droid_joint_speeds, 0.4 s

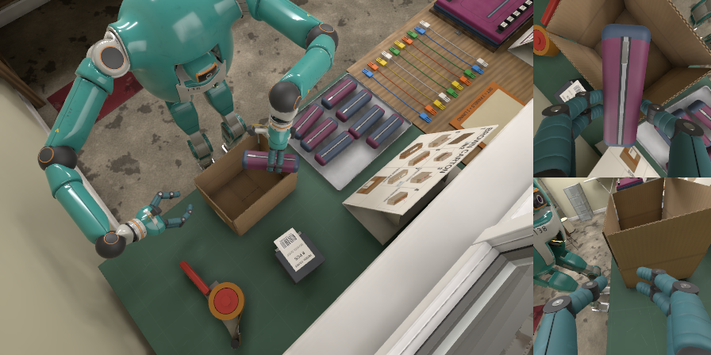R joints 65 72 -40 70 139 -92 8, 499 -278 154, -21 84 -50, 97 14 -19, 40, tips 0 -29 145, 12 28 147, -12 28 146. L joints 107 40 -54 80 87 -95 26, 573 15 249, 12 -20 -97, -79 57 -22, 46, tips 0 32 145, 12 -31 146, -12 -32 146. Torso joints 419. Base. Camera 908 -208 1096, -33 19 -93, 55 84 -2

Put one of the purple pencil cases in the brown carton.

[0.00, 0.00, 0.00, 0.00, 0.00, 0.00, 0.00, 0.68, 0.000, 0.000, 0.000, 0.000, 0.000, 0.000, 0.000, 0.000, 0.000, 0.00, -0.59, -0.10, -0.45, -0.11, 0.24, -0.97, 0.76, 0.000, 0.000, 0.000, 0.000, 0.000, 0.000, 0.000, 0.000, 0.000, 0.000, 0.000, 0.000, 0.000]
